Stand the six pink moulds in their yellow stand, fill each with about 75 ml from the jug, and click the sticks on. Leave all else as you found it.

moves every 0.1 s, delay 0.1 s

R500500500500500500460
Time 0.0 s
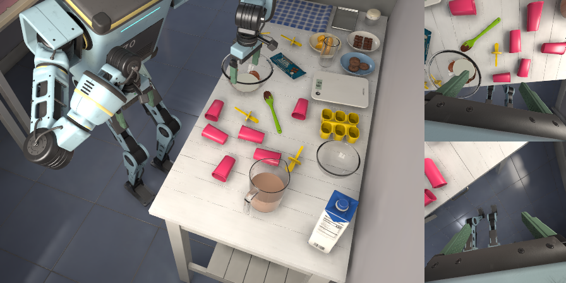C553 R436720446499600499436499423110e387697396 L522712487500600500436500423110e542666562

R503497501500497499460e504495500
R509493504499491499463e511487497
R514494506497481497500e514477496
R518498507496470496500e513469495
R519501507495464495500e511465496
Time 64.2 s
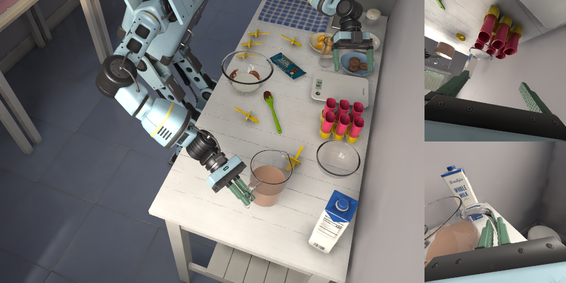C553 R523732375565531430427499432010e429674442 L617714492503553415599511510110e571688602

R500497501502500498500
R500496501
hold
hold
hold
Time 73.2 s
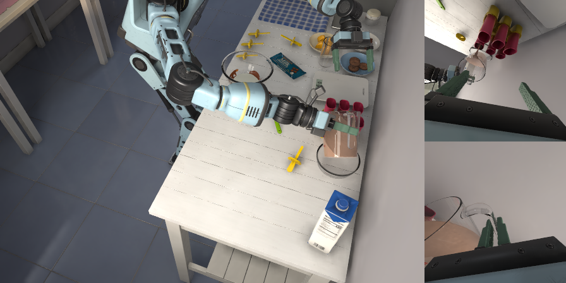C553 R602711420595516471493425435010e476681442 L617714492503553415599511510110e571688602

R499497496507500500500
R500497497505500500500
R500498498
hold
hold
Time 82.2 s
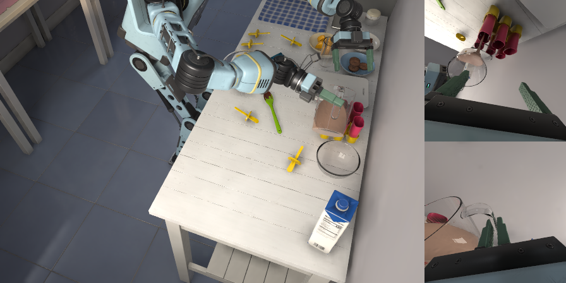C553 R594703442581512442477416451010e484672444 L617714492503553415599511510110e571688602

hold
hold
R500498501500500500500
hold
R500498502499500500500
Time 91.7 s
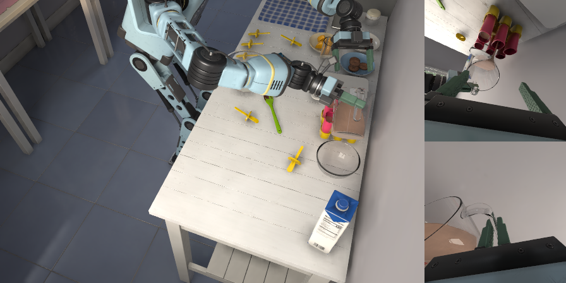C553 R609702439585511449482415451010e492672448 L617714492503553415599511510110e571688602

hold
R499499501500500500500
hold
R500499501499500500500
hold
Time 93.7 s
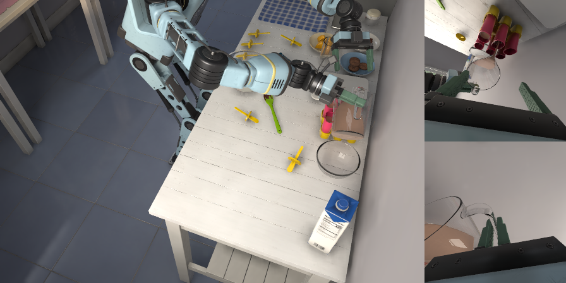C553 R610702440585509448483412456010e493672449 L617714492503553415599511510110e571688602

R498500495507500498500e496497498
R498501494508500498500
R498502495506500498500
R499502497504500499500
hold
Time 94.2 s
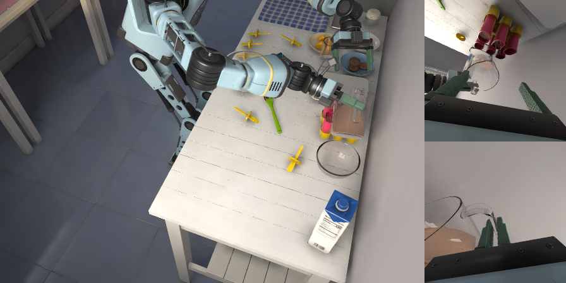C553 R609703438585513450480418446010e491672448 L617714492503553415599511510110e571688602

hold
R500499500501500499500
hold
hold
hold
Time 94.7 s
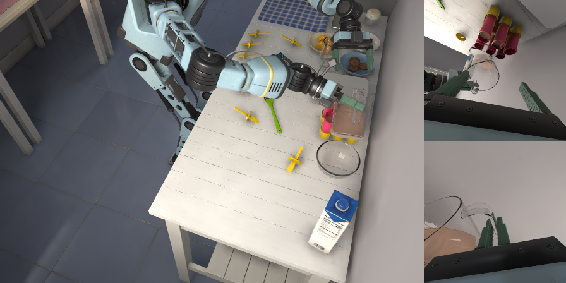C553 R609704437585513450480419445010e491673448 L617714492503553415599511510110e571688602

hold
hold
hold
hold
R499499500500501500500
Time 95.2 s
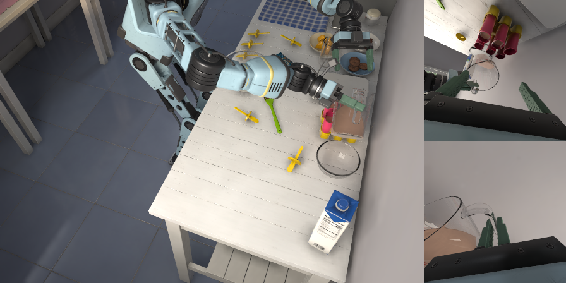C553 R609704437585513450480419445010e491673448 L617714492503553415599511510110e571688602

R500499500500503500500
R501499501500504500500
R502500501501505500500
R502500501501506500500
R502499501500507500500
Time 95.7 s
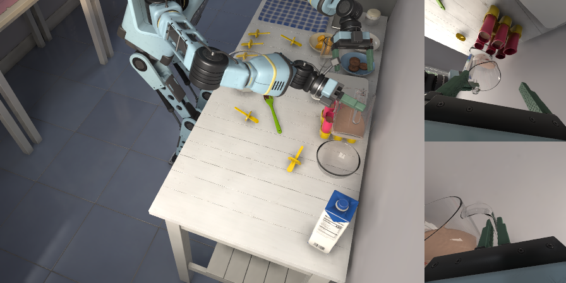C553 R609704437582514444476419446010e494673449 L617714492503553415599511510110e571688602

R503499501500507499500
R503500501500507499500
R502500501500506500500
R501499501500505500500
R501499501500504500500
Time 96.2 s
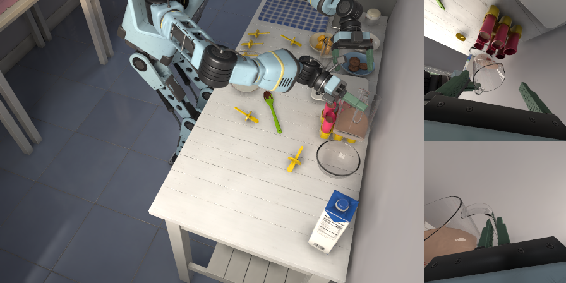C553 R611704438574513434470419450010e500674453 L617714492503553415599511510110e571688602

R501499500500503499500
R500499500500502499500
R500499500500502500500
R501498502499501501500
R501498504497500502500
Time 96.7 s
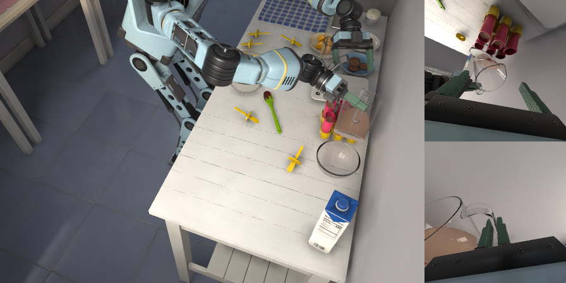C553 R611704438571513430468418452010e502674454 L617714492503553415599511510110e571688602

R502496505494500502500e506495504
R503494506493500502500
R503494505495500503500
R501496503496500502500
hold
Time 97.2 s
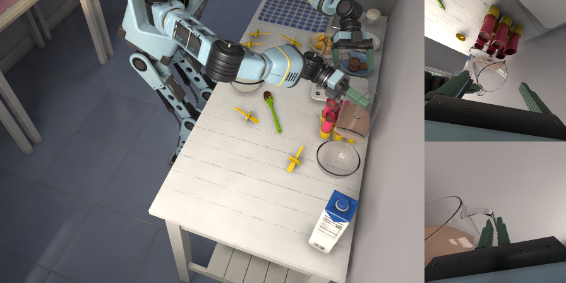C553 R613703440570510429472412461010e505672456 L617714492503553415599511510110e571689602

R500499501499500500500
R501499501
R501499501499500500500
R500499501
hold
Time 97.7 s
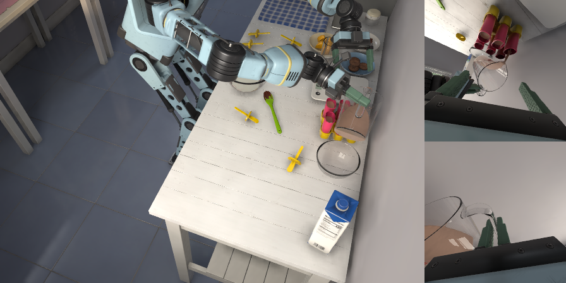C553 R613702441570508429473411463010e506672457 L617714492503553415599511510110e571688602

R500499501500500501500
R500499501499500501500
hold
R500499501
hold
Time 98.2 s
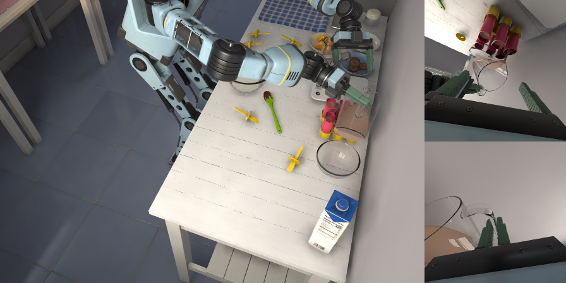C553 R613702441570508429474410464010e506672457 L617714492503553415599511510110e571689602

R500499501499500500500
hold
R500499501
hold
R500499501499500500500
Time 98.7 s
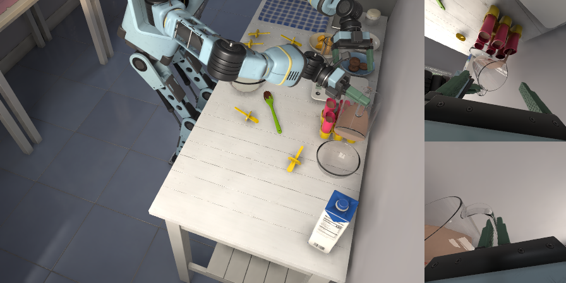C553 R613702442570508429474410465010e506672457 L617714492503553415599511510110e571689602

hold
R500499501
R500499501500500500500
R500499501499500501500
R500499501
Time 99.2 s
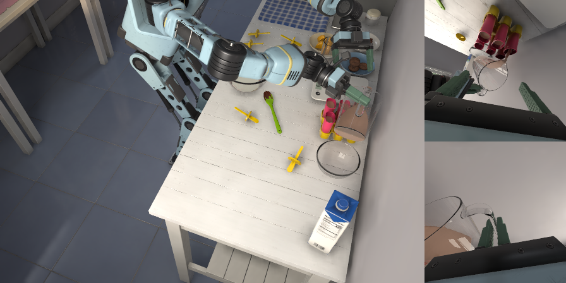C553 R613702442570507429475409466010e506672458 L617714492503553415599511510110e571689602

R501499501
hold
hold
R499499499501500499500
R497500497504500498500
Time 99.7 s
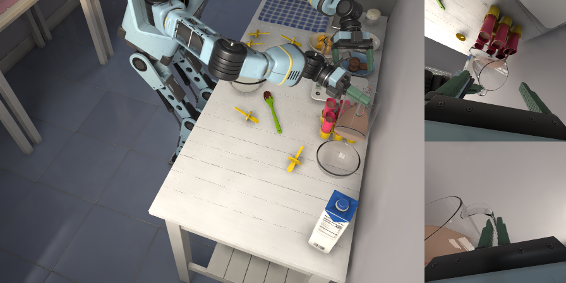C553 R614702442570508429475409466010e507672458 L617714492503553415599511510110e571689602

R496501495506500496500
R496502494507500496500
R497502495506500497500
R498502497504500498500
hold
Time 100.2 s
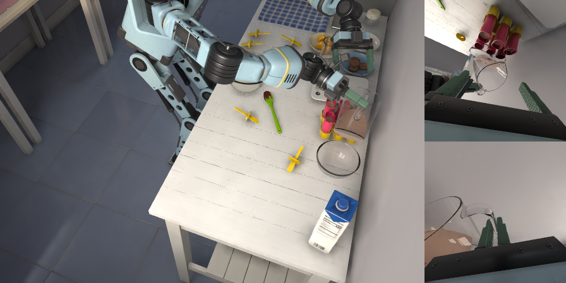C553 R612704439570511430471415457010e504673456 L617714492503553415599511510110e571689602

hold
R500498500500500499500
hold
hold
hold
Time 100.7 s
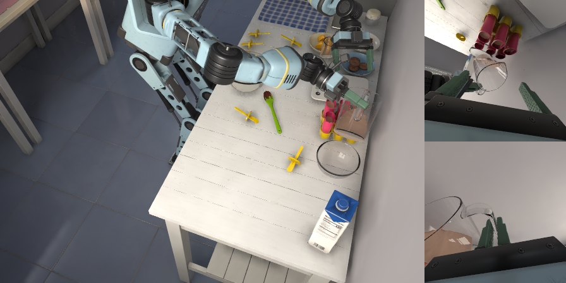C553 R612704439570511430470415456010e504674455 L617714492503553415599511510110e571689602

hold
hold
R499500500
hold
hold
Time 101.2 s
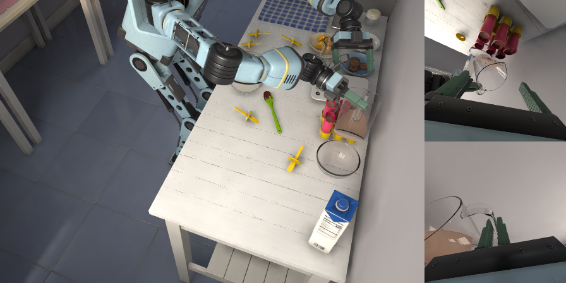C553 R612704439570511430470415456010e504674455 L617714492503553415599511510110e571689602

hold
hold
R499498499500501500500
R498497498500503500500
R495495495500504500500
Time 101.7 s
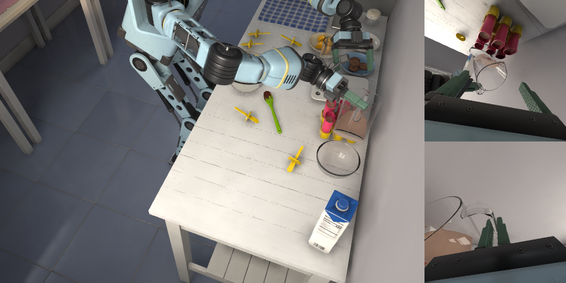C553 R611704439569511429470415457010e504674455 L617714492503553415599511510110e571689602

R492495492500505500500e499495499
R489496487500506499500e497495498
R488498485500506499500
R487501485500506500500
R487504487500506500500
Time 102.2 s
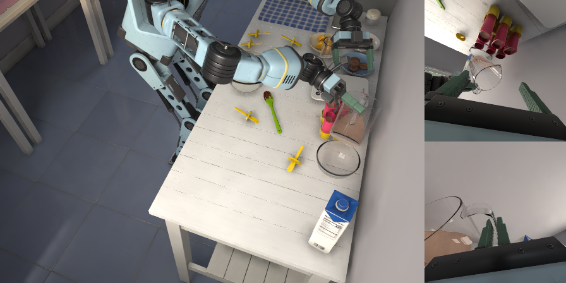C553 R606703432562511422465415460010e503672455 L617714492503553415599511510110e571688602

R489505488500506500500
R491505490500505500500
R493505493500504500500
R495504495500503500500
R498503497500502499500
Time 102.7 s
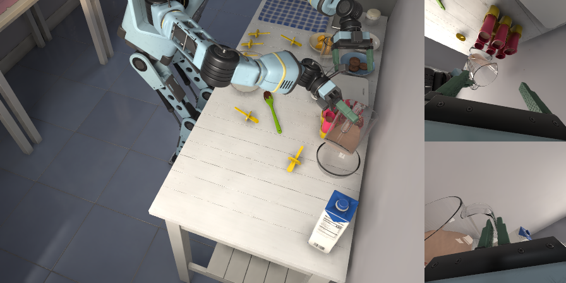C553 R601706427554511417462415464010e501674454 L617714492503553415599511510110e571688602

R499501499500502500500
R501500502498501501500
R503498504496500503500
R504499506495500505500
R505498506494500505500
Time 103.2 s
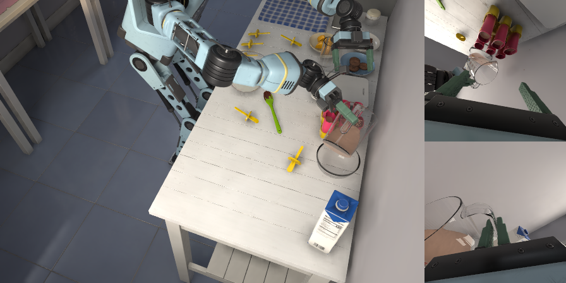C553 R602706427552509415465412468010e503675455 L617714492503553415599511510110e571688602

R505498505494500504500e508496506
R503497503496500503500
R502496503498500502500
hold
R500499501499500500500
